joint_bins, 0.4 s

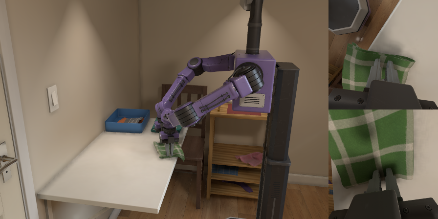R joints 84 16 52 75 -69 -59 -40, 511 -97 795, 0 0 -100, 91 42 0, 14. L joints 61 24 83 87 38 85 -20, 444 51 797, 0 0 -100, 91 42 0, 14. Torso joints 846. Base. Camera 148 1510 1526, 21 -93 -31, -98 -22 0

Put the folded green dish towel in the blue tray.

130 126 125 127 130 131 148 38 133 126 126 116 138 123 99 37 128 128 128 128
